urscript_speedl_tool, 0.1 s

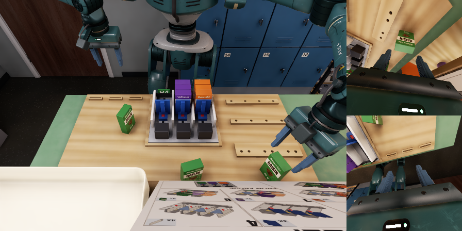R -221 404 586, 1 99 12, -100 0 3, 62. L 281 455 252, -25 96 -9, 35 0 -94, 67. Base. Camera 1447, -1 76 65, 100 1 0

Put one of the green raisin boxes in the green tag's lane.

speedl(in_tool([-0.019, 0.265, -0.003, -0.07, 0.15, -0.02]), a=5) # right
rq_move(112) # right
speedl(in_tool([0.000, 0.000, 0.000, 0.00, 0.00, 0.00]), a=5) # left
rq_move(99) # left
set_base([0.000, 0.000, 0.00])
